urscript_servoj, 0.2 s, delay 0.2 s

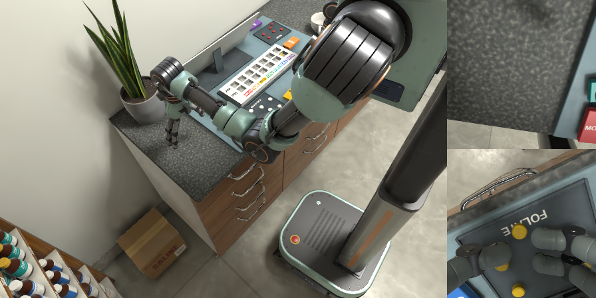R joints -18 27 110 28 -88 -51, 329 -337 38, 2 5 -100, 50 87 5, 15, tips 0 -17 129, 12 15 130, -12 16 131. L joints 21 1 87 1 -108 90, 522 242 124, 0 0 -100, 0 -100 0, 126, tips 0 75 145, 12 -74 147, -12 -74 147. Torso joints 932. Base. Camera -41 615 918, 43 -38 -82, -79 -60 -13
servoj([-0.3223, 0.4769, 1.9232, 0.4952, -1.5323, -0.8941]) # right
rq_move(224) # right
set_thumb([0.000, -0.017, 0.129]) # right
set_index([0.012, 0.015, 0.130]) # right
set_middle([-0.012, 0.016, 0.131]) # right
servoj([0.3585, 0.0117, 1.5212, 0.0105, -1.8797, 1.5696]) # left
rq_move(0) # left
set_thumb([0.000, 0.075, 0.145]) # left
set_index([0.012, -0.074, 0.147]) # left
set_middle([-0.012, -0.074, 0.147]) # left
set_torso([0.932])
set_base([0.000, 0.000, 0.0000])

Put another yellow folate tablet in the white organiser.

servoj([-0.3127, 0.4422, 1.8643, 0.4656, -1.4942, -0.9316]) # right
rq_move(228) # right
set_thumb([0.000, -0.014, 0.130]) # right
set_index([0.012, 0.014, 0.131]) # right
set_middle([-0.012, 0.014, 0.131]) # right
